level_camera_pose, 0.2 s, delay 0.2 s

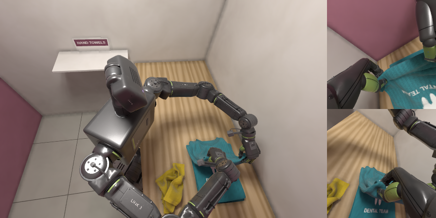R 297 799 234, -1 100 -4, 19 5 98, 3, tips 14 41 123, 18 61 126, 3 59 125, -13 54 121, -28 55 109. L 483 798 249, 6 100 -7, -32 9 94, 4, tips 19 -41 124, 21 -62 127, 4 -57 126, -13 -51 122, -28 -51 109. Base. Camera 1020, 6 82 57, 100 -7 0
R574700308499600496519505598003t500500500i500500500m500500500r500500500l500500500 L621700312506600493468509594004t500500500i500500500m500500500r500500500l500500500 B500500500

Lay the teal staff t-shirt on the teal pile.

R575705303498600491521509597000t507537478i502474488m501487494r501495498 L621705307506600493468509594000t503460476i499531486m501514493r500501500
